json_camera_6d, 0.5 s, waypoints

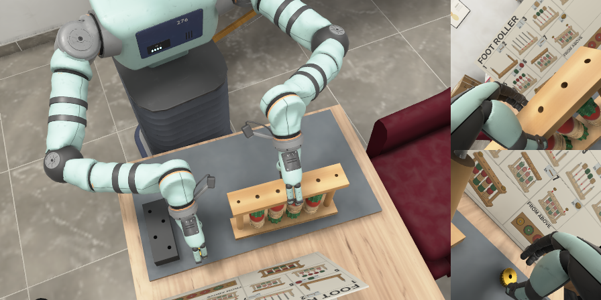R -63 231 1049, 5 51 86, 25 83 -50, 40, tips 13 13 104, 18 66 105, 4 66 105. L 139 86 975, 6 51 86, -26 -82 51, 50, tips 12 -9 105, 18 -71 105, 4 -72 105. Camera 1077, -5 -50 -86
{"right": {"position": [-0.063, 0.231, 1.049], "rotation": [0.967, -0.240, 0.083, 0.249, 0.829, -0.501], "gripper": 0.040, "thumb": [0.013, 0.013, 0.104], "index": [0.018, 0.066, 0.105], "middle": [0.004, 0.066, 0.105]}, "left": {"position": [0.139, 0.086, 0.975], "rotation": [-0.964, 0.253, -0.080, -0.258, -0.823, 0.506], "gripper": 0.050, "thumb": [0.012, -0.009, 0.105], "index": [0.018, -0.071, 0.105], "middle": [0.004, -0.072, 0.105]}}

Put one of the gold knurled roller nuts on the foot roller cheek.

{"right": {"position": [-0.064, 0.231, 1.049], "rotation": [0.967, -0.240, 0.083, 0.249, 0.829, -0.500], "gripper": 0.040, "thumb": [0.012, 0.013, 0.104], "index": [0.018, 0.066, 0.105], "middle": [0.004, 0.066, 0.105]}, "left": {"position": [0.140, 0.091, 0.982], "rotation": [-0.964, 0.252, -0.080, -0.257, -0.824, 0.504], "gripper": 0.035, "thumb": [0.014, -0.037, 0.098], "index": [0.017, -0.053, 0.103], "middle": [0.004, -0.061, 0.103]}}
